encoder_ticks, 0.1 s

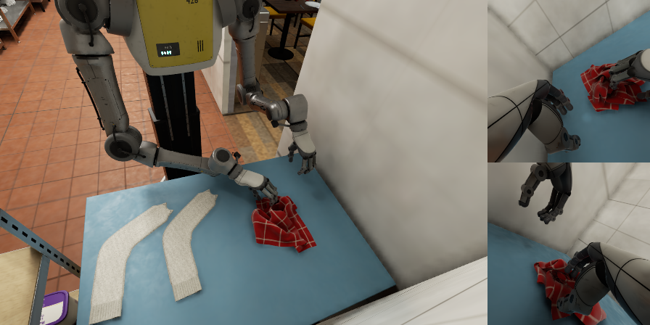R joints 17 8 -66 75 -57 -31 86, 519 159 887, 45 30 -84, 70 47 54, 49, tips 13 18 134, 25 83 135, 6 84 135, -11 84 131. L joints -6 13 -8 125 2 -82 16, 479 309 968, -1 0 -100, -100 -7 1, 50, tips 13 -18 134, 25 -84 136, 6 -84 135, -11 -85 131. Torso joints 930. Base. Camera 872 -219 1642, -54 38 -75, 48 87 10
2243,2133,1293,2900,1397,1701,3023,49,13,18,134,25,83,135,6,84,135,-11,84,131,1978,2193,1955,3472,2075,1120,2228,50,13,-18,134,25,-84,136,6,-84,135,-11,-85,131,930,0,0,2048

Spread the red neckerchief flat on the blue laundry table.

2241,2130,1298,2886,1379,1710,3039,50,13,18,134,25,83,135,6,84,135,-11,84,131,1978,2193,1955,3472,2075,1120,2228,50,13,-17,134,25,-84,136,6,-84,136,-11,-85,131,930,0,0,2048
